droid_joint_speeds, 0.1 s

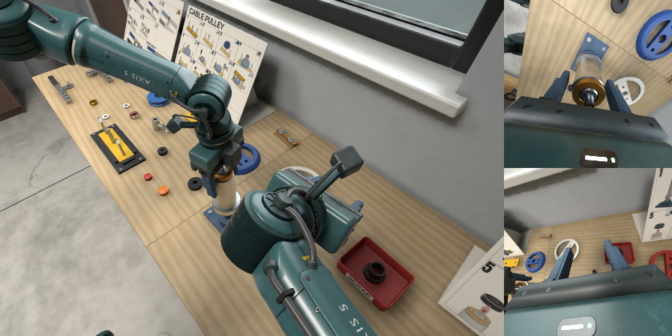R joints 71 59 -83 127 23 -74 -98, 522 -230 292, 82 -7 -57, -9 -100 -2, 58. L joints 95 5 -118 71 -75 66 157, 508 5 170, 0 0 -100, 100 9 0, 66. Torso joints 482. Base. Camera 242 -299 654, 51 42 -75, 61 -79 -3

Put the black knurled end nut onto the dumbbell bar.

[0.00, 0.00, 0.00, 0.00, 0.00, 0.00, 0.00, 0.47, 0.19, 0.06, 0.11, 0.09, 0.10, 0.17, 0.00, 0.40, 0.000, 0.000, 0.000, 0.00]
